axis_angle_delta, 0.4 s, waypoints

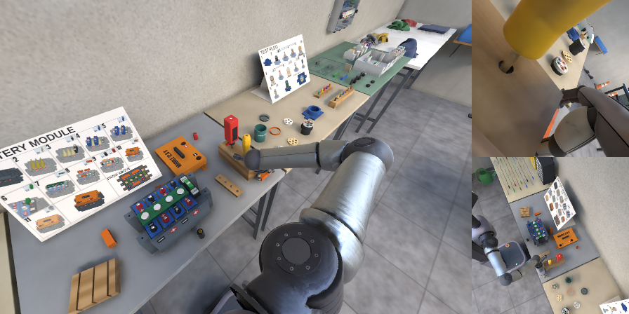R 319 -486 15, 0 0 -100, -8 -100 0, 57, tips 12 5 105, 20 74 106, 6 74 105, -8 36 47. Base. Head -48 49. Camera 102 -62 643, 44 -49 -75, -75 -66 0

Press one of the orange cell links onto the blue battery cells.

position: 0.2 1.6 8.0; gripper: 4.2; thumb: 0.1 2.0 -0.2; index: -0.1 -1.0 0.0; middle: 0.0 -1.2 -0.2; ring: 0.0 0.0 0.0
head: 0.1 -0.1
